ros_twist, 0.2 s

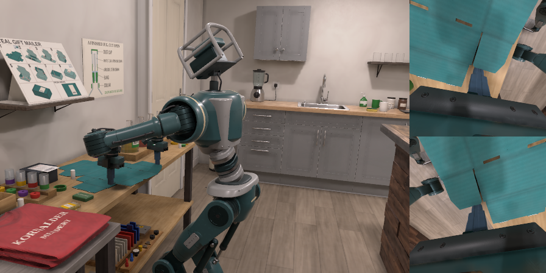R 436 -191 36, 0 -3 -100, 100 -8 0, 0. L 434 183 36, 1 3 -100, -100 -10 -1, 0. Base. Camera -606 1353 574, 43 -88 -20, -89 -45 4

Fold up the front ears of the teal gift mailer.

right_twist: {linear: {x: 0.000, y: 0.000, z: 0.000}, angular: {x: 0.00, y: 0.00, z: 0.00}}
right_gripper: {position: 0.000}
left_twist: {linear: {x: 0.000, y: 0.000, z: 0.000}, angular: {x: 0.01, y: 0.01, z: 0.00}}
left_gripper: {position: 0.000}
cmd_vel: {linear: {x: 0.000, y: 0.000}, angular: {z: 0.00}}
